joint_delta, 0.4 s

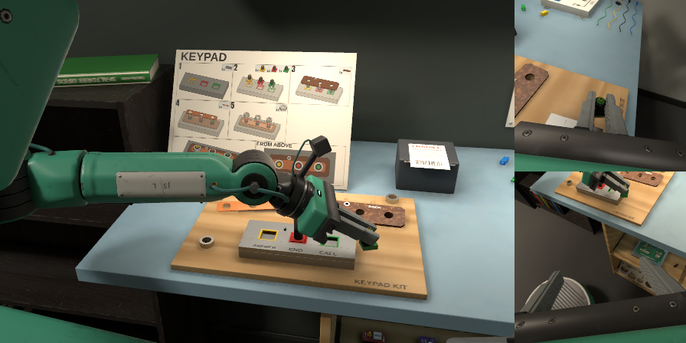R joints 0 61 40 143 -77 89 3, 374 -320 184, 49 55 -68, 72 -69 -4, 110. L joints 84 17 -91 87 -87 27 -10, 646 -174 78, 22 -84 -50, -97 -25 0, 14. Torso joints 531. Camera 0 -205 523, 84 28 -46, 30 -95 -3

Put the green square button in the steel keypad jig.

R500500501500501501500500 L408525643409740694093487
